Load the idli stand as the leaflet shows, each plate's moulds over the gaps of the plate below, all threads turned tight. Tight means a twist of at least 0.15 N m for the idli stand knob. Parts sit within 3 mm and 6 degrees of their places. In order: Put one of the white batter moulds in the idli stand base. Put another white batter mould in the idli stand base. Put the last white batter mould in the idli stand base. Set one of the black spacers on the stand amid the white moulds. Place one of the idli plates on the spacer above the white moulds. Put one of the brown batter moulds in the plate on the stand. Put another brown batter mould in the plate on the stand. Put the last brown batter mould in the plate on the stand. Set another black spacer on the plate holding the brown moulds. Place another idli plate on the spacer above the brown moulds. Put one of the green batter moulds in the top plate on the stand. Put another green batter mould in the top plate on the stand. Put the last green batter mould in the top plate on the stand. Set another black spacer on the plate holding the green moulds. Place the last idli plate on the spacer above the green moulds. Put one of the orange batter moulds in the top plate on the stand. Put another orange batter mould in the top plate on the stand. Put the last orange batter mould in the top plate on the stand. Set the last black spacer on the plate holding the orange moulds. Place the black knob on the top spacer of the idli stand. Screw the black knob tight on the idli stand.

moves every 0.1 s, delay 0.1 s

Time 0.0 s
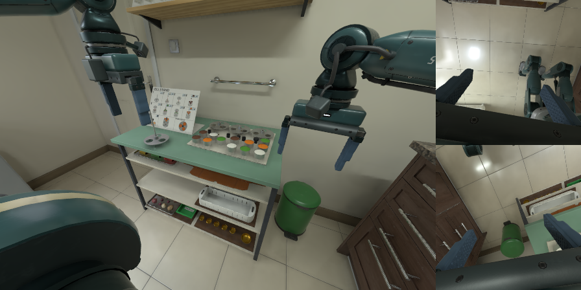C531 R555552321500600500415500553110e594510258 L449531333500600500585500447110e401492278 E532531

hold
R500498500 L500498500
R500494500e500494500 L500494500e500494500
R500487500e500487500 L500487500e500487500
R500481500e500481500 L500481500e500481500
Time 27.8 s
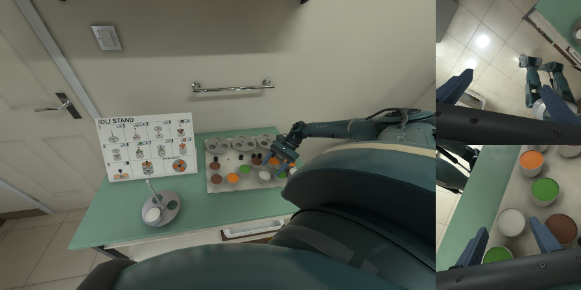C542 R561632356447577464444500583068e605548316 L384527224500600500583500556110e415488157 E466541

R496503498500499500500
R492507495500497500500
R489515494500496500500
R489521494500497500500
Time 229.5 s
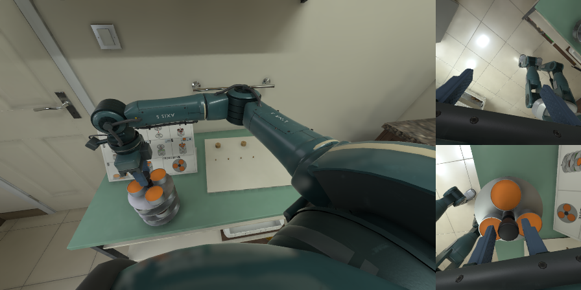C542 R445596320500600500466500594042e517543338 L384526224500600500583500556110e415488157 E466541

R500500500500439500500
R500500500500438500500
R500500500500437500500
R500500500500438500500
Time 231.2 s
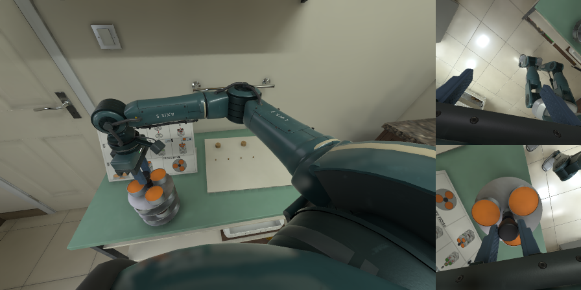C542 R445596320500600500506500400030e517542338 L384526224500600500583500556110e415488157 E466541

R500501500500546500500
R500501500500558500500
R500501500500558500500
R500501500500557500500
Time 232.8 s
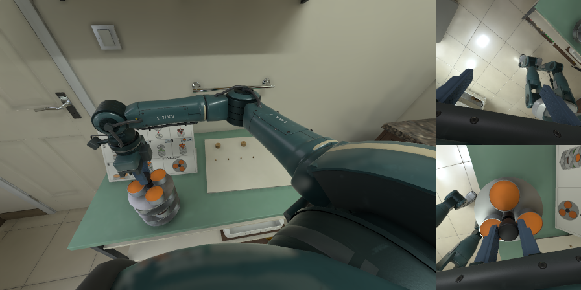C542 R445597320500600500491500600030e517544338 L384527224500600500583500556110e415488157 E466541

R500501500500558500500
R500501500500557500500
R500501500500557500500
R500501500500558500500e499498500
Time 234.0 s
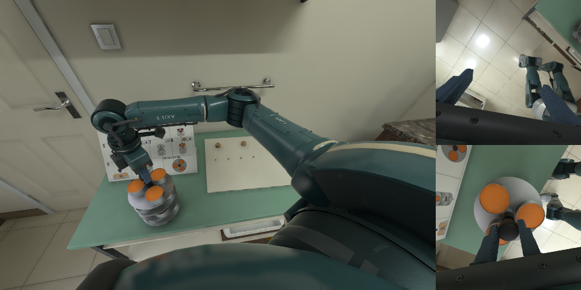C542 R445596320500600500567500426030e517545338 L384526224500600500583500556110e415488157 E466541

hold
hold
hold
R500500500500500500512
hold
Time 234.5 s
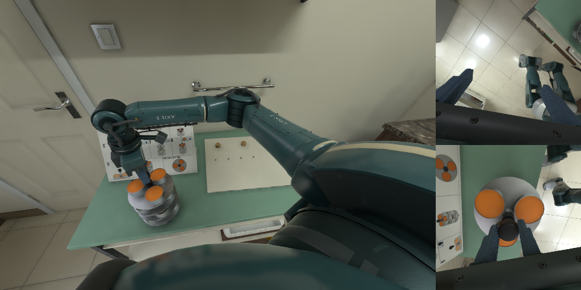C542 R445596320500600500550500413030e517546338 L384526224500600500583500556110e415488157 E466541

hold
R500500500
R500500500500486500500
R500500500500462500500
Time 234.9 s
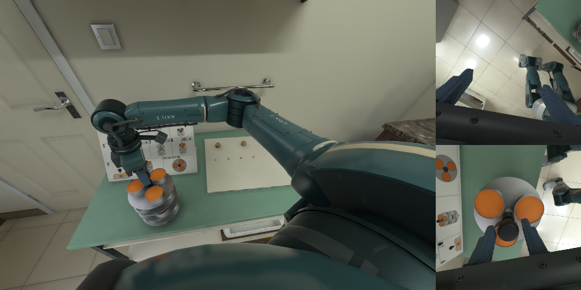C542 R445596320500600500550500413042e517546338 L384526224500600500583500556110e415488157 E466541

R500500500500445500500
R500500500500438500500
R500500500500438500500
R500500500500437500500
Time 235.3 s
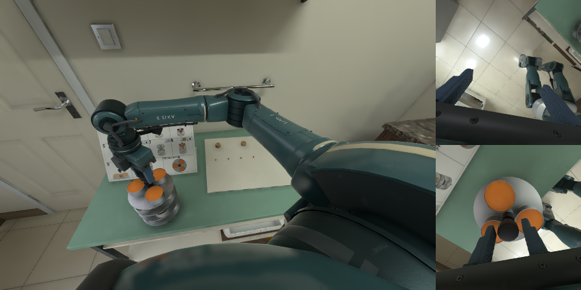C542 R445596320500600500593500463042e517545338 L384526224500600500583500556110e415488157 E466541

R500500500500438500500
R500500500500438500500
R500500500500437500500
R500500500500438500500
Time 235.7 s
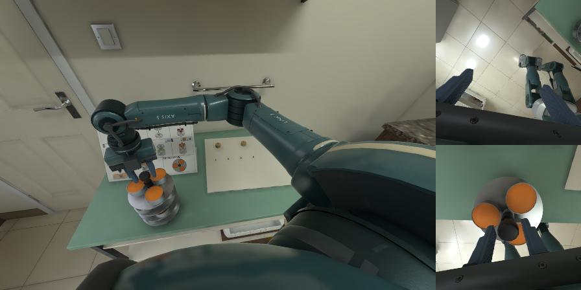C542 R445596320500600500586499550042e517544338 L384526224500600500583500556110e415488157 E466541

R500500500500438500500
R500500500500438500500
R500500500500438500500
R500500500500438500500
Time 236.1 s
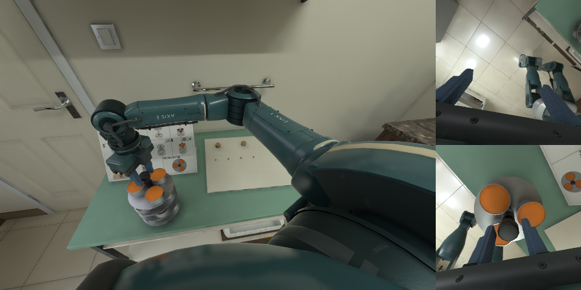C542 R445596320500600500515499599042e517544338 L384526224500600500583500556110e415488157 E466541

R500500500500437500500
R500500500500438500500
R500500500500438500500
R500500500500437500500
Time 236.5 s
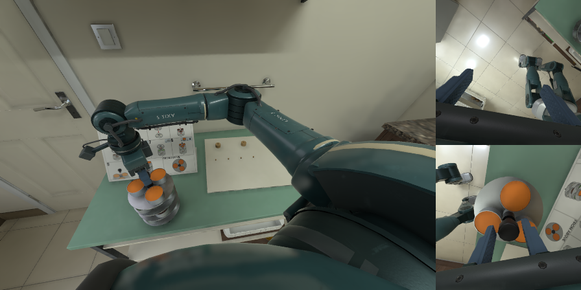C542 R445596320500600501433500574042e517543338 L384526224500600500583500556110e415488157 E466541

R500500500500437500500
R500500500500438500500
R500500500500437500500
R500500500500438499500
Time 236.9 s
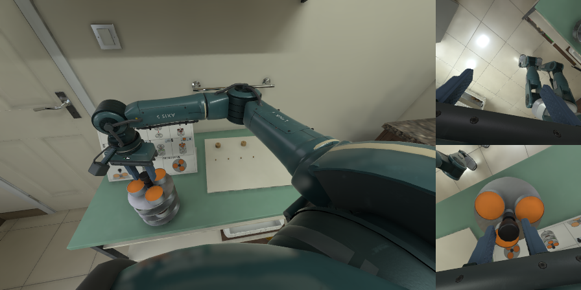C542 R445596320500600500400500493042e518543338 L384526224500600500583500556110e415488157 E466541

R500500500500437499500
R500500500500437500500
R500500500500437500500
R500500500500437500500
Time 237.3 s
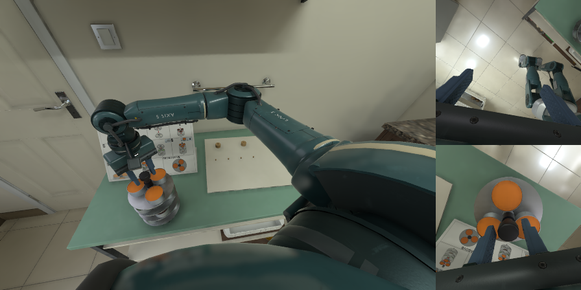C542 R445596320500600500443500418042e517542338 L384526224500600500583500556110e415488157 E466541

R500500500500451500460
R500500500500475500460
R500500500500493500460
R500500500500499500467
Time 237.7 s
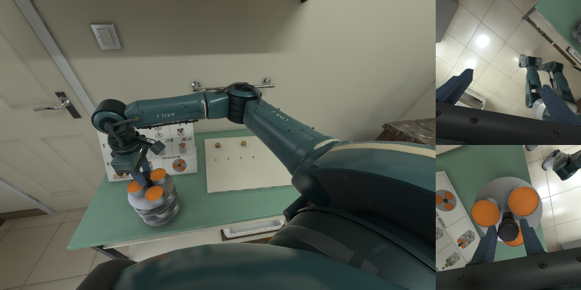C542 R445596320500600500506500400033e517542338 L384526224500600500583500556110e415488157 E466541

hold
hold
hold
hold
R500500500500524500500
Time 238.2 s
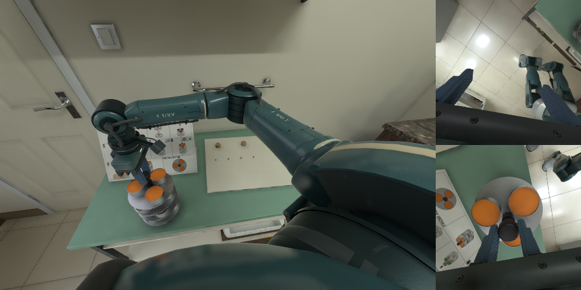C542 R445596320500600500507500400030e517542338 L384526224500600500583500556110e415488157 E466541

R500500500500547500500
R500500500500557500500
R500500500500557500500
R500500500500558500500
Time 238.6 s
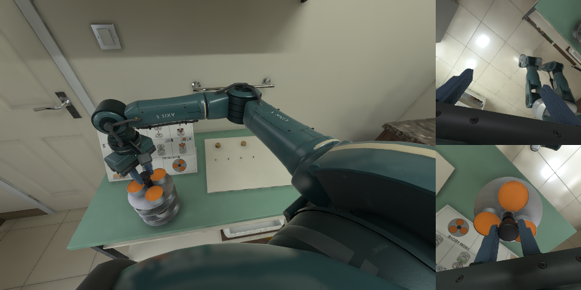C542 R445596320500600500448500415030e517543338 L384526224500600500583500556110e415488157 E466541

R500500500500559500500
R500500500500559500500
R500500500500558500500e500498500
R500500500500558500500
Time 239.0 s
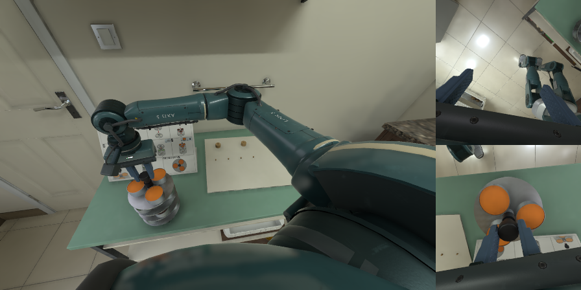C542 R445596320500600500402500482030e517543338 L384526224500600500583500556110e415488157 E466541

R500500500500558500500
R500500500500558500500
R500500500500558500500
R500500500500557500500
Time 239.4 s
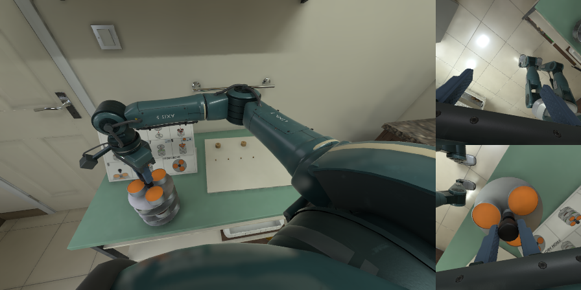C542 R445597320500600500421500561030e517543338 L384526224500600500583500556110e415488157 E466541

R500500500500558500500
R501500500500558500500
R501500500500558500500
R501500500500557500500
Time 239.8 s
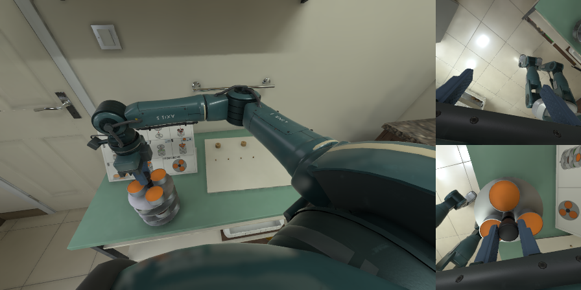C542 R445597320500600500492500600030e517544338 L384526224500600500583500556110e415488157 E466541

R500500500500558500500
R500500500500558500500
R500500500500558500500
R501500499500559500500
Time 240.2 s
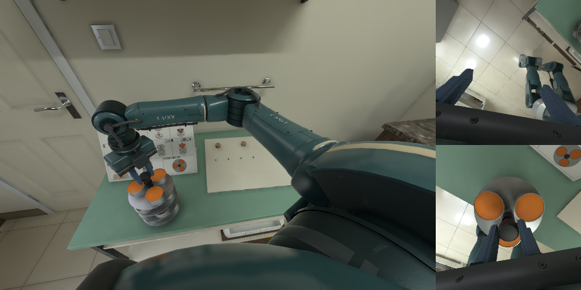C542 R445597320500600500568500574030e517545338 L384526224500600500583500556110e415488157 E466541

R501500499500558500500
R500500499500557500500
R500500499500558500500
R500500499500558500500
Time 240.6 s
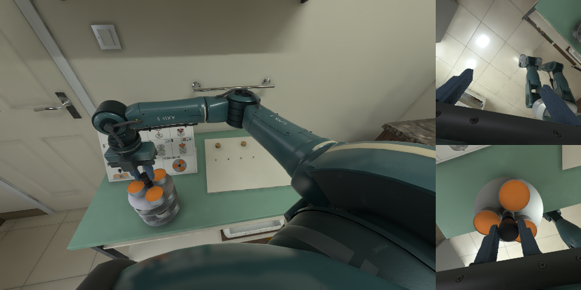C542 R445597320500600500600500499030e517546338 L384526224500600500583500556110e415488157 E466541

R500500499500558500500e500500500
R500500499500557500500
R500500500500553500500
R500500500500535500500
